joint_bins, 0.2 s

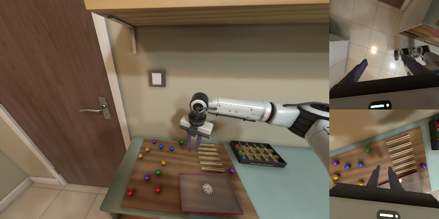R joints 88 57 -90 106 -96 90 -79, 462 -301 91, 5 -7 -100, -80 -60 0, 30. L joints 123 97 -99 131 -77 110 -143, 271 400 196, 0 0 -100, 0 -100 0, 128. Torso joints 335. Base. Head -21 30. Camera 155 -32 529, 81 -31 -50, -36 -93 0

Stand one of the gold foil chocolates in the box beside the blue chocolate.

126 103 131 121 132 131 151 61 128 128 128 128 128 128 128 255 128 128 128 128 128 128
